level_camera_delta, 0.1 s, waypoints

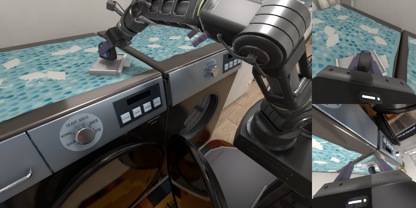R 160 212 679, -71 70 0, 6 6 -100, 78. L -202 256 641, -66 65 38, 50 1 86, 32. Camera 1304, 2 64 77, 100 -3 0

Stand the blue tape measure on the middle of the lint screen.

R500501500500500500500 L500499500500501500490
